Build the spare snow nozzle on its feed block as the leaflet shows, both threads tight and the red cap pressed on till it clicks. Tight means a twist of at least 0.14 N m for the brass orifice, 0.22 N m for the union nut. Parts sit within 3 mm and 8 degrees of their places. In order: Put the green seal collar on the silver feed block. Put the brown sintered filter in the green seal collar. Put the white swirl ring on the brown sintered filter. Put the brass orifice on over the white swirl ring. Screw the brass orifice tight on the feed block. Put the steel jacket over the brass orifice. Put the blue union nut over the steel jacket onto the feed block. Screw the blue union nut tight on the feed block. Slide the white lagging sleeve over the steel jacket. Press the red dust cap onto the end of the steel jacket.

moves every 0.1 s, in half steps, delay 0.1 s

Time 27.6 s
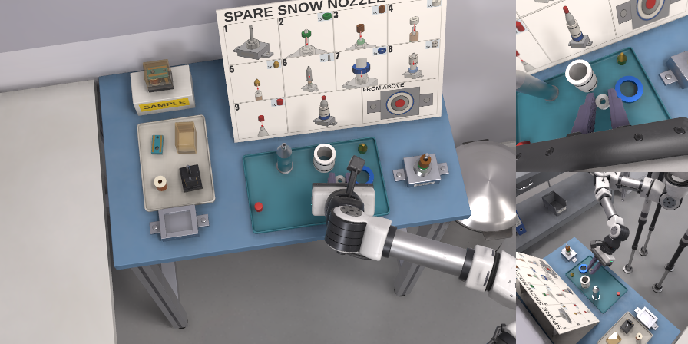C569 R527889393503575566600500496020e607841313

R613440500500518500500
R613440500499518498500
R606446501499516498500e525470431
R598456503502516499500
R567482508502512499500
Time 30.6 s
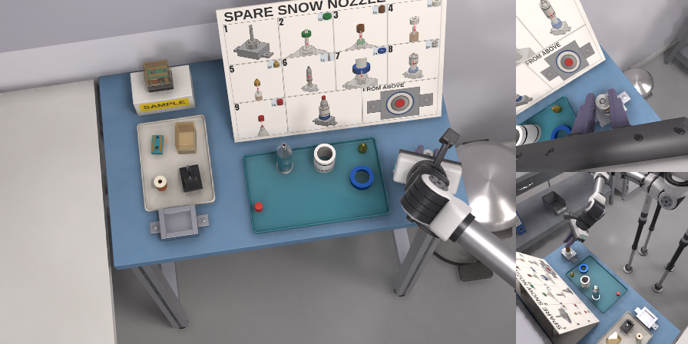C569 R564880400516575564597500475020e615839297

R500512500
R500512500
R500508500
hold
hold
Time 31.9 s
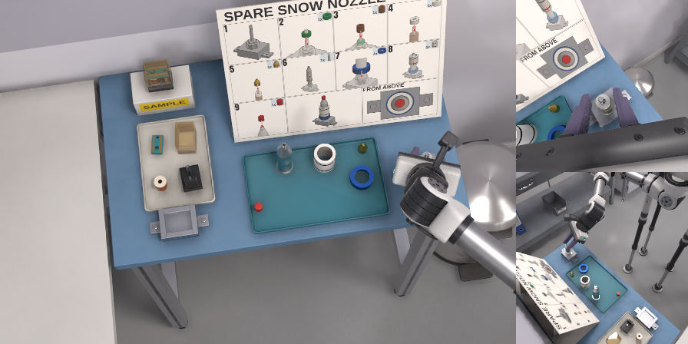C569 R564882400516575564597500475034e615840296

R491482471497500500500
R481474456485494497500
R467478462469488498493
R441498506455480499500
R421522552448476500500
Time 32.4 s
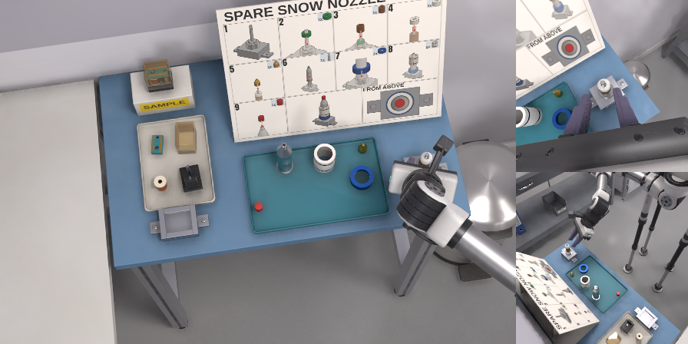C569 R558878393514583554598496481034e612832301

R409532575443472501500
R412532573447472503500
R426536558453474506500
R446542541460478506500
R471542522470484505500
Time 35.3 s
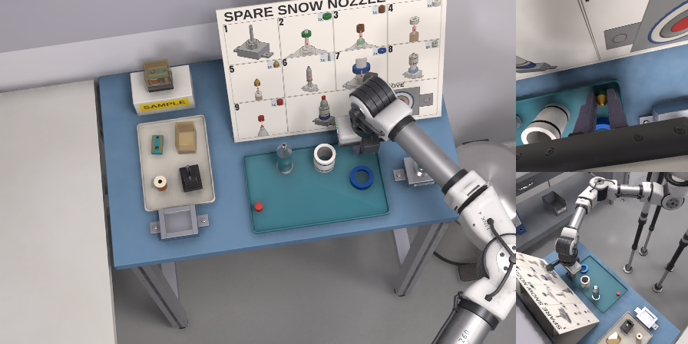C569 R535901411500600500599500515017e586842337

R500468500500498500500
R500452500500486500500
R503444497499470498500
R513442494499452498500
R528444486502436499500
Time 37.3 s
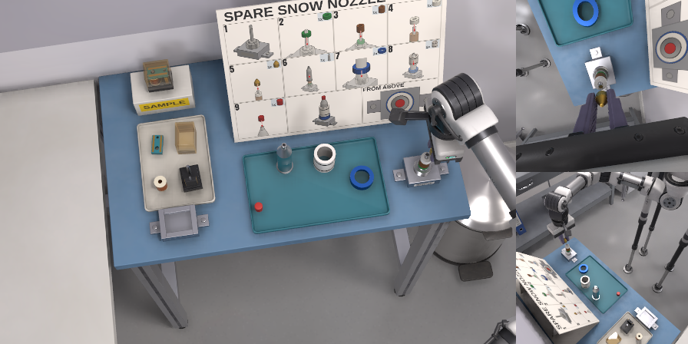C569 R566876399500600500489500599017e603833318

R494500500
R490500501
R489500499498500501500
R489504499
R492506499
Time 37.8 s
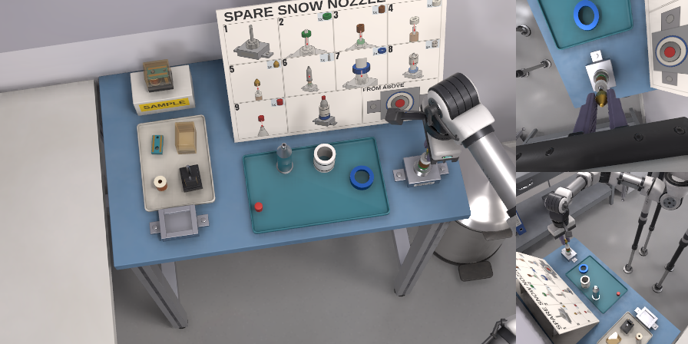C569 R564876399499600499489501599017e602834319

R494508500e501514502
R497510500e501512502
R500512500
R500514500
R500512500
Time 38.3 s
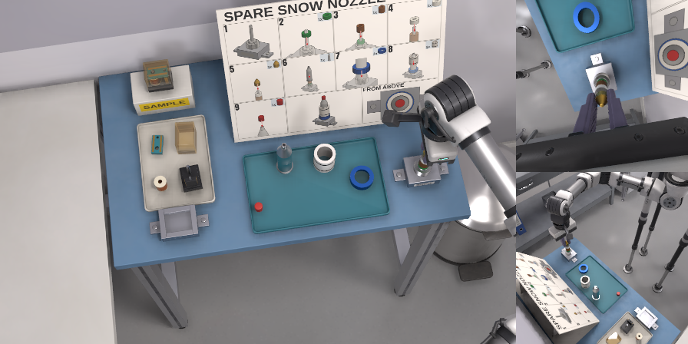C569 R563879399499600499489501599017e602836320

R500508500
R500504500
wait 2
R500504500500524500500
R500504500500552500500
R500504500500580500500
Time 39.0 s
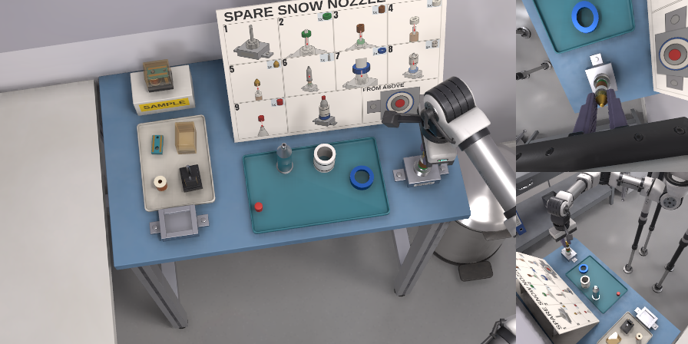C569 R563880399499600500506501600017e602836319

R500504500500598500500
R500504500500608500500
R500504500500610500500
R500504500499610498500
R500504500497610500500
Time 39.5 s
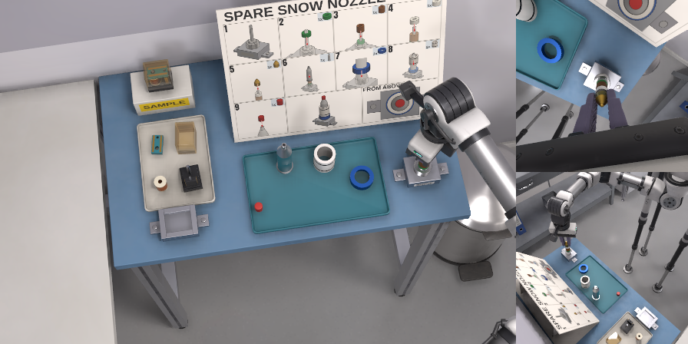C569 R563880399500600500583500555017e602833319

R500504500498610501500
R500504500500610500500
R498504501500610500500
R498504501500610500500e499492498
R498504501499610498500
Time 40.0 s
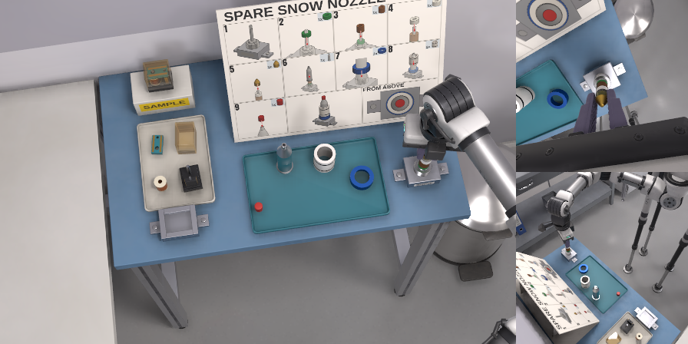C569 R563880399500600500596500471017e602829318

R498504501498610501500
R498504501500610500500
R498504501500610500500
R498504501500610500500
R498504501498610501500
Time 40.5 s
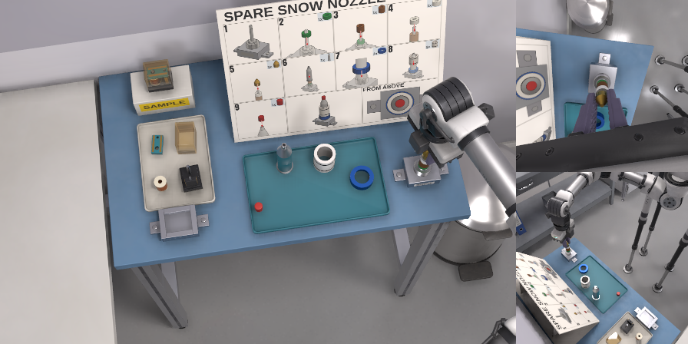C569 R563880399500600499520499402017e601825318

R498504501498610501500
R498504501500606500500e496488501
R498502501500590500500
R498504501500568500514
R498504501500540500510
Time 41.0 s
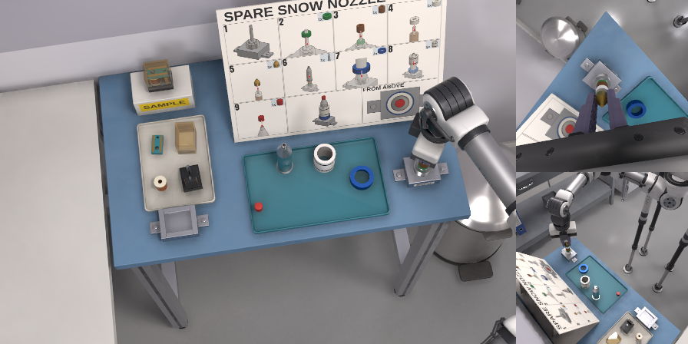C569 R563880399500600499444499417017e600821317

hold
hold
hold
hold
hold
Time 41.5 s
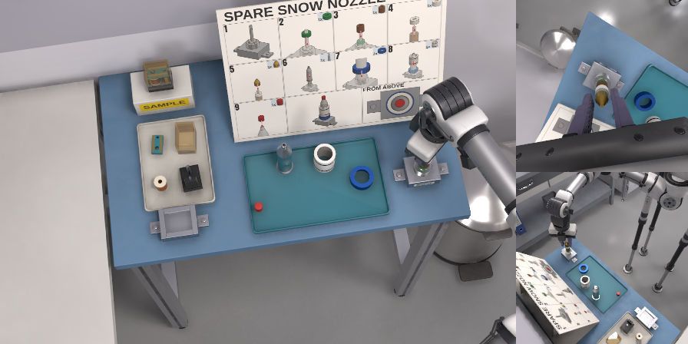C569 R563880399500600499435499424027e600821317

hold
R500496500500476500500
R500494500500448500500
R500496500500420500500
R500498500500402500500
R500500500500392500500
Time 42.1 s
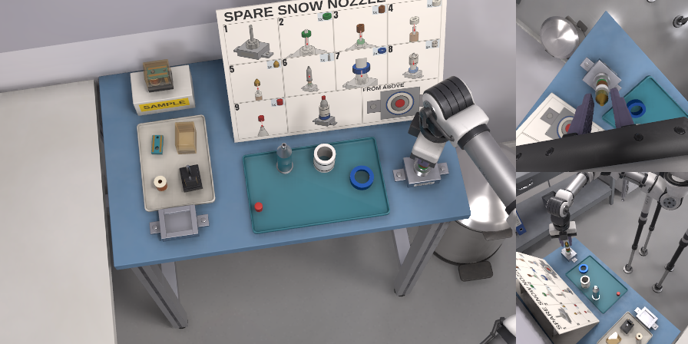C569 R563879399500600499482499402027e600823318

R500500500500390500500
R500500500500390500500
R500500500500390500500
R500502500500388500500
R500500500503388500500
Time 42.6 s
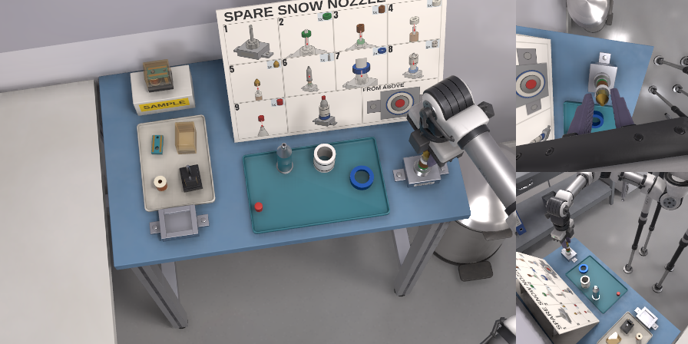C569 R563879399500600499573499431027e601827318

R500500500501390502500e506522500
R502500499500390500500
R501500502500390500500
R500502500500390500500
R500500500500390500500
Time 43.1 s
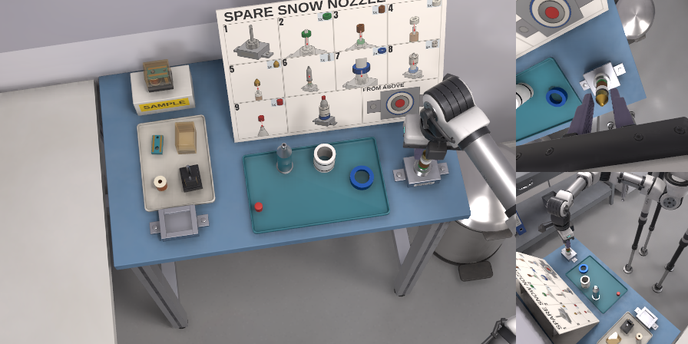C569 R563879399500600499597501523027e602832319

R500500500502390499500
R500500500501390502500
R500502500500388500500
R500500500500388500500
R500500500500390500500
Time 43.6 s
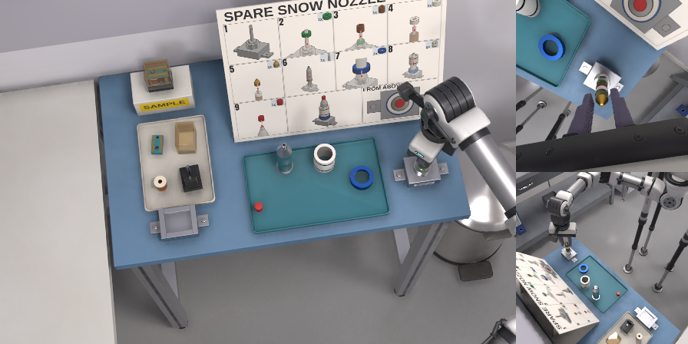C569 R563880399500600499533501594027e602834319

R500500500500390500500
R500500500500390500500
R500500500500390500500e500516503
R500500500501390502500
R500500500501390502500e500496500
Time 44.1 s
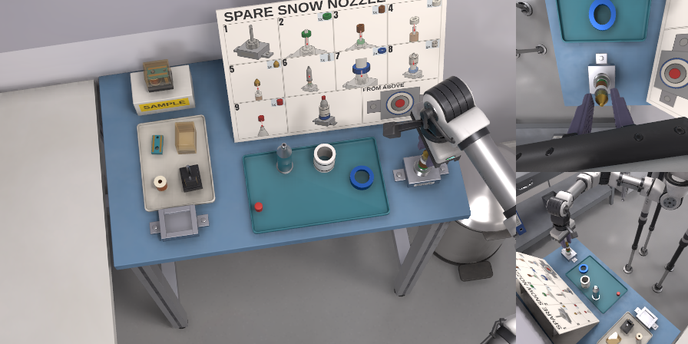C569 R563879399499600500439500579027e602838320

R500500500500390500500e499482498
R500500500500390500500
R500500500500392500500
R500500500500408500500
R500500500500430500483
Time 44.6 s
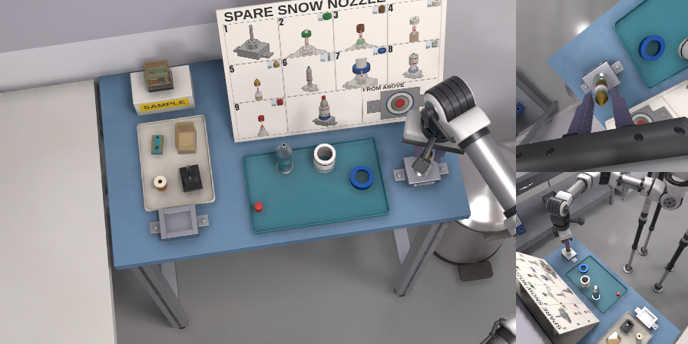C569 R563879399499600499400499497027e602837320

R500500500500462500500
hold
hold
hold
hold
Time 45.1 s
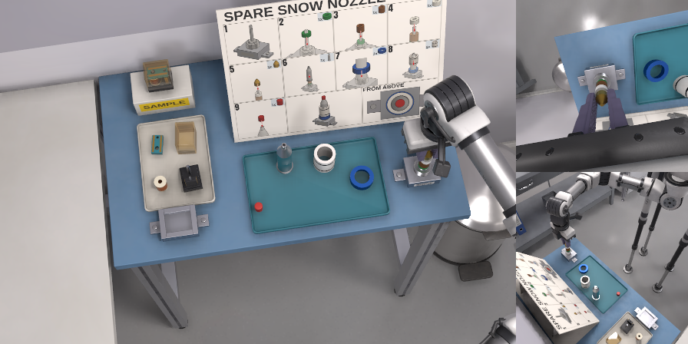C569 R563879399499600499402499480017e602837320

R500500500500504500500
R500500500500524500500
R500500500500550500500
R500500500500578500500
R500500500500598500500
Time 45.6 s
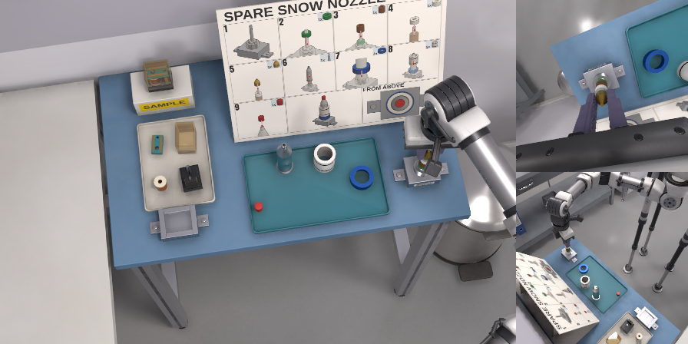C569 R563880399499600499403499522017e602836320

R500500500500608500500
R500500500499612498500
R500500500499612498500
R500500500500612500500
R498500501500612500500
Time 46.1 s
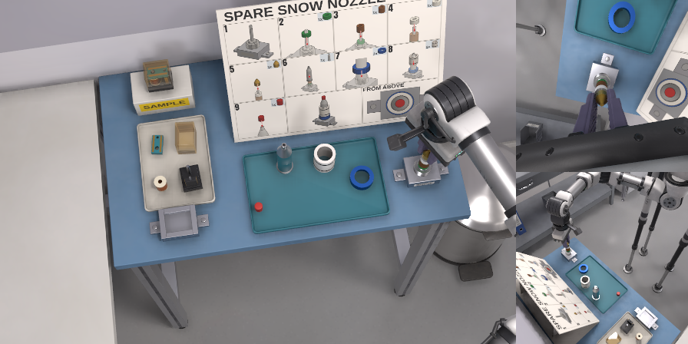C569 R563880399499600499466500594017e602833319

R498500501500612500500
R498500501500610500500
R498500501500610500500
R498500501500612500500
R498500501500612500500
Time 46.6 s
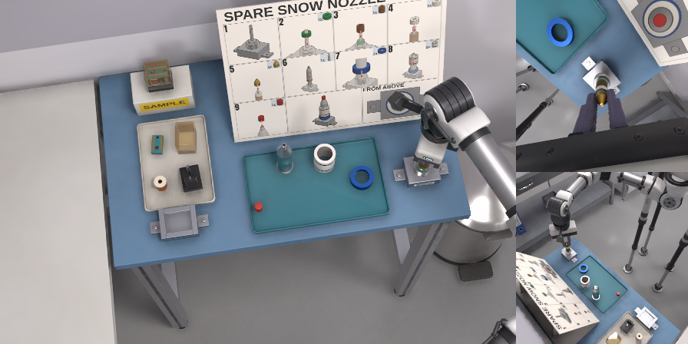C569 R563880399500600499553501585017e602829318

R498500501500610500500
R498500501500610500500
R498500501500612500500
R498500501500612500500
R500500503500612500500
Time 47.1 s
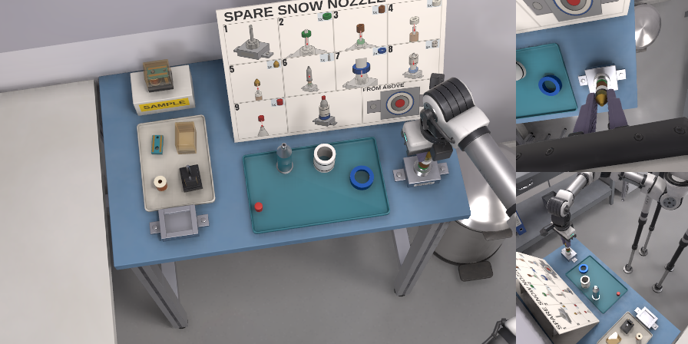C569 R563880399500600500600500491017e601825317

R500500503500610500500
R500500503500610500500
R500500503500612500500
R500498503500612500500
R500498503500612500500
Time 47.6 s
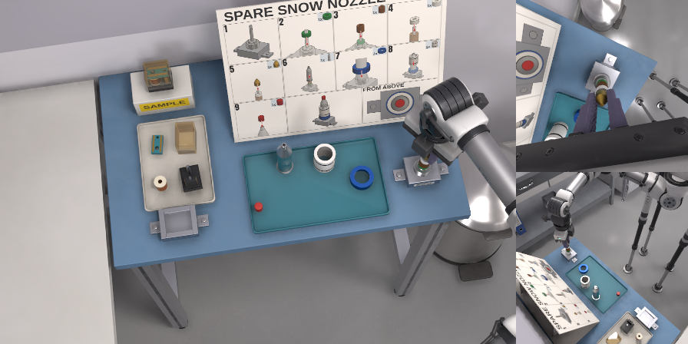C569 R563880399500600499555499416017e599819317

R500498503500612500500e498498501
R500498503500612500500
R500498503500610500500e497494500
R500498500500608500500
R500498500500592500500
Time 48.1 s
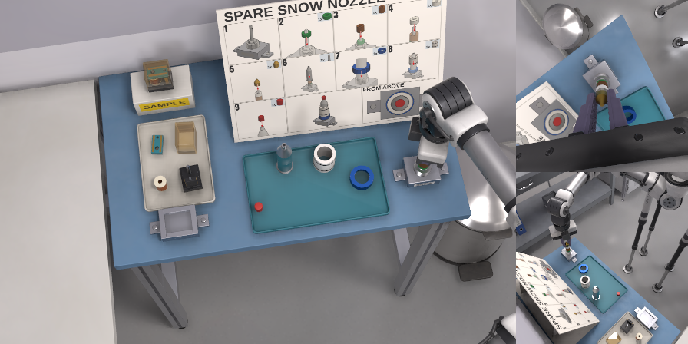C569 R563880399500600499452499412017e598817317

R500498500500568500515
R500498500500538500510
hold
R500500500
hold
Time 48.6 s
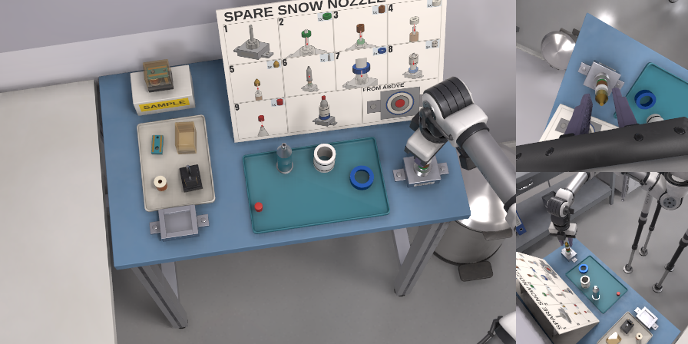C569 R563880399500600499432499426028e597814316

hold
hold
hold
R500500500500476500500
R500500500500448500500
R500500500500420500500
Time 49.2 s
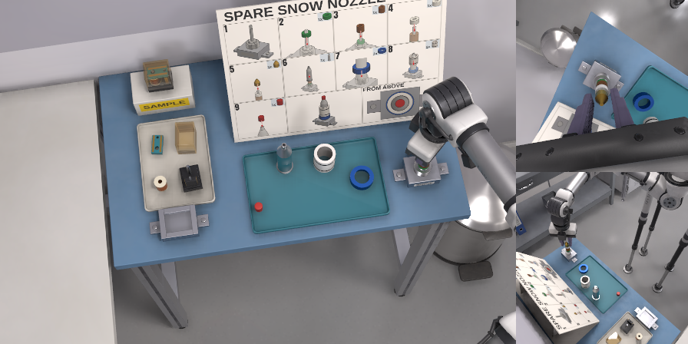C569 R563880399500600499446499416027e598815317

R500500500500402500500
R500500500500392500500
R501500502500390500500
R500502500500390500500
R500500500500390500500
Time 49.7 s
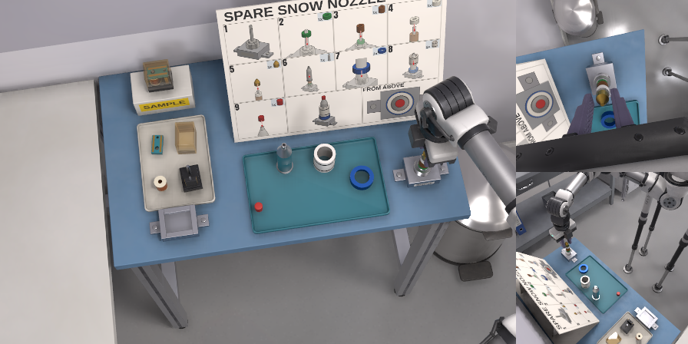C569 R563880399500600499546499411027e600821317

R500500500500390500500
R500500500500390500500
R500502500500388500500
R500500500503388500500
R500500500501390502500e505524503
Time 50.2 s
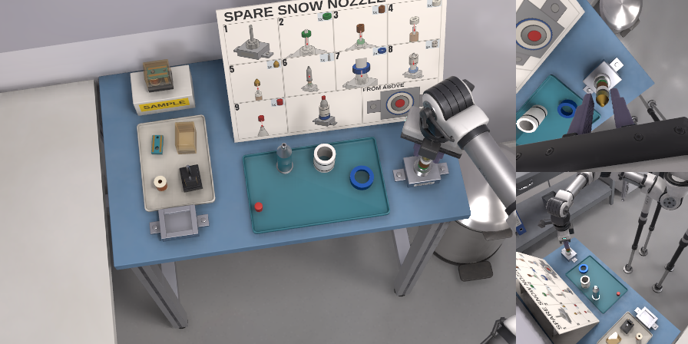C569 R563880399500600500600500491027e601826318

R500500500500390500500
R498500501500390500500
R499500498500390500500
R500500500500390500500
R500500500502390499500
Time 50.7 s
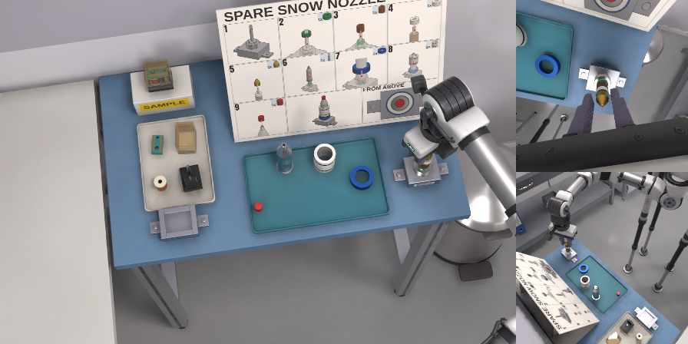C569 R563880399500600499570501572027e602830319

R500502500500390500500
R502500499500388500500
R500500500501388502500
R500500500501390502500
R500502500500390500500
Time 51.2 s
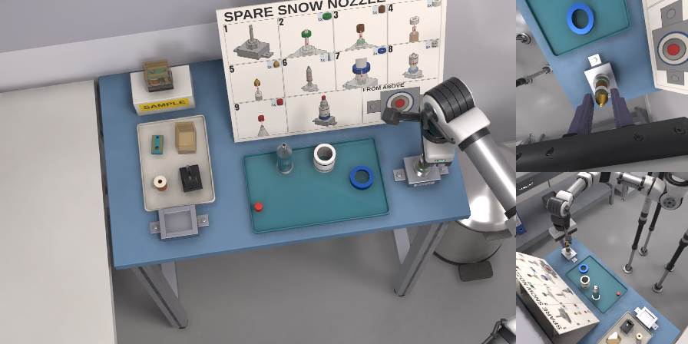C569 R563880399499600500478500597027e602834319

R500500500500390500500
R500500500500390500500
R500500500500390500500
R500500500500390500500
R500500500500392500500
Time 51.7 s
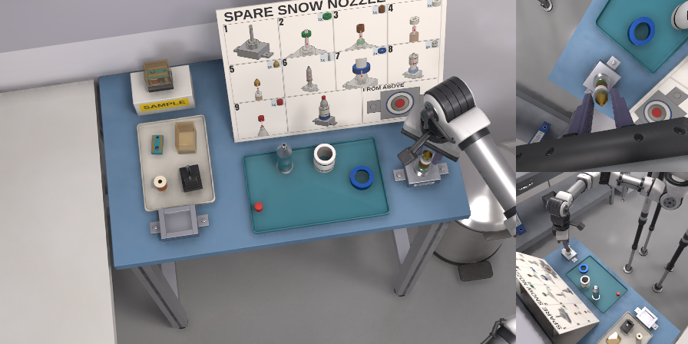C569 R563880399499600499403499525027e602836320

R500500500500408500500
R500500500500432500500
R500500500500462500500
hold
hold
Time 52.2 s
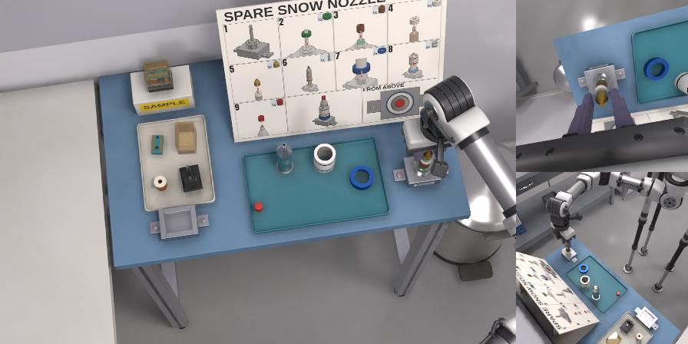C569 R563880399499600498401499483027e602837320

R500500500500500500483
hold
hold
hold
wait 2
R500500500500504500500
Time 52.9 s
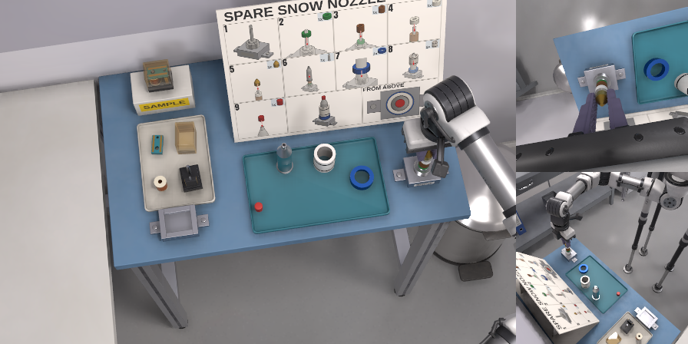C569 R563880399499600498401499483017e602837320

R500500500500524500500
R500500500500550500500e502506499
R500500500500580500500
R500500500500600500500
R500500500500608500500
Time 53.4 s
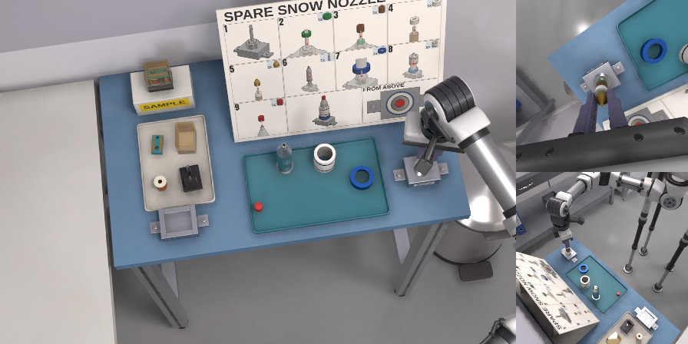C569 R563880399499600499410500544017e602837320

R500500500500610500500
R500500500500612500500
R500500500499612498500
R498500501499612498500
R498500501500612500500
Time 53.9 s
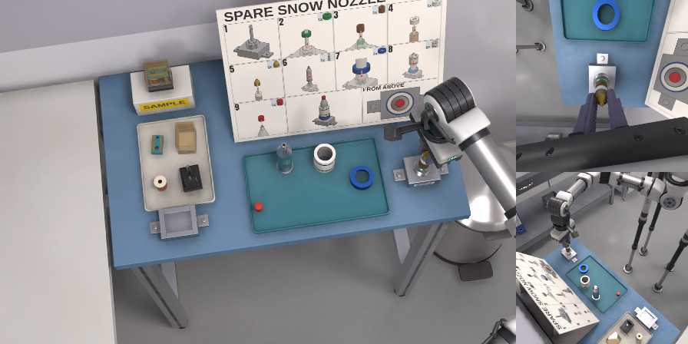C569 R563880399500600499479501598017e602834319

R498500501500610500500
R498500501500610500500
R498500501500612500500
R498500501500612500500
R498500501500612500500
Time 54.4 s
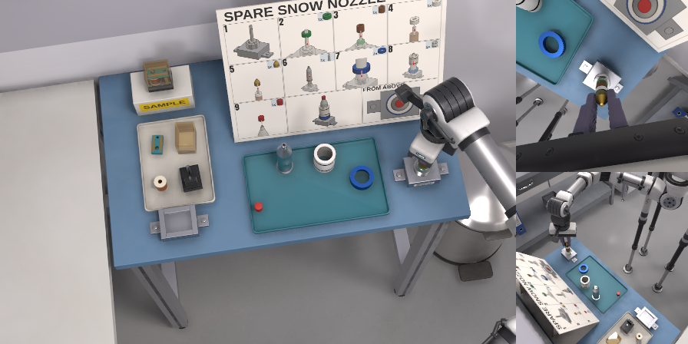C569 R563880399500600499571501570017e602831319

R498500501500610500500
R498500501500610500500
R498500501500612500500
R498500501500612500500
R500500503500610500500
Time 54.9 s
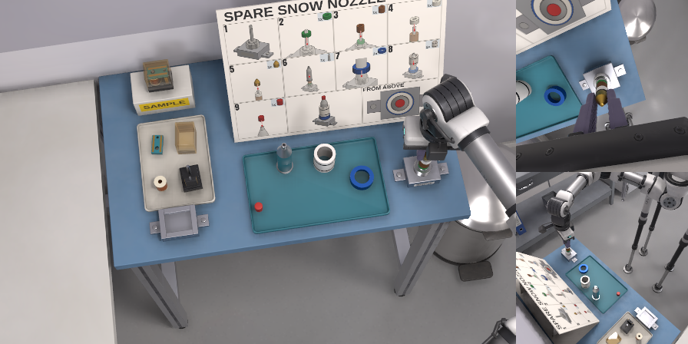C569 R563880399500600499597500478017e601826318

R500500503500610500500
R500500503500612500500
R498500501500612500500
R498500501500612500500
R498500501500612500500e494484500
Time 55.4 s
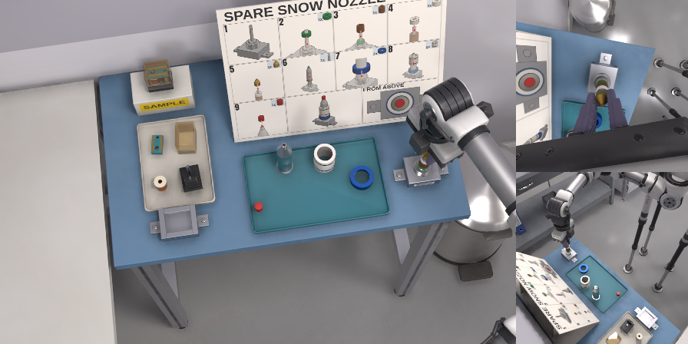C569 R563880399500600499524499403017e600821317

R498498501500610500500
R498498501500610500500
R498498501500608500500
R498498501498592501500
R498498501498570501515
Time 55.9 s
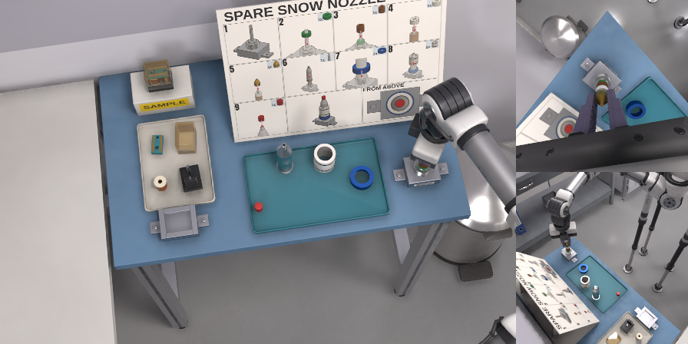C569 R563880399500600499438499421017e598816317

R500498500500538500510
R500498500500514500500
hold
hold
hold
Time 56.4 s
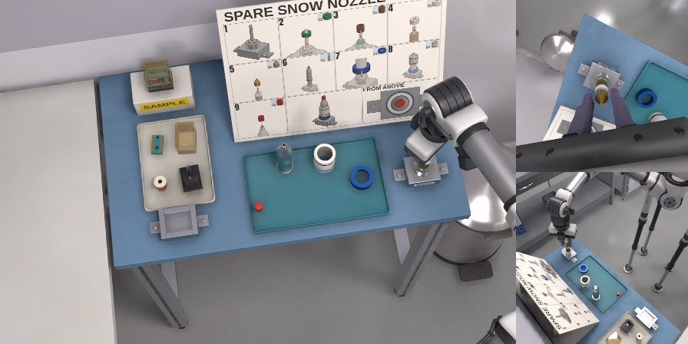C569 R563880399500600499430499429027e598815317

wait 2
R500500500500474500500
R500500500500448500500
R500502500500420500500
R500502500500400500500
R500500500500390500500
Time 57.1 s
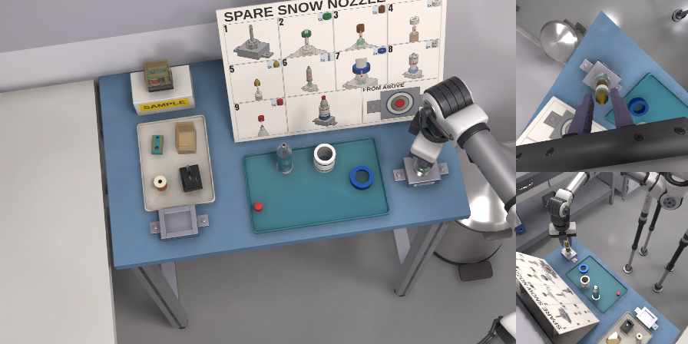C569 R563880399500600499475499403027e599818317

R500500500500390500500
R500500500500390500500
R500500500500388500500e508530503
R500500500501388502500
R500502500501388502500
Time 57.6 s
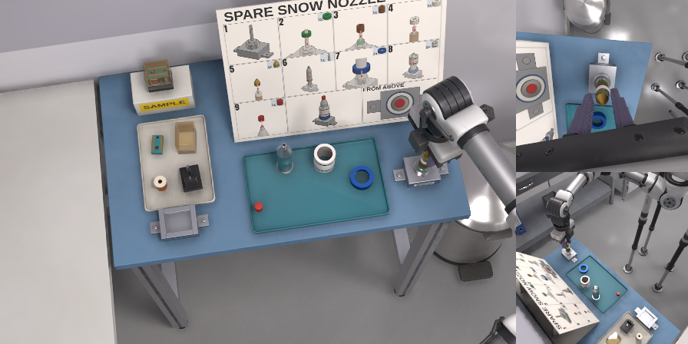C569 R563880399500600499568499427027e601825318

R500500500502390499500
R500500500502390499500
R500500500500388500500
R500500500500388500500
R500502500500388500500
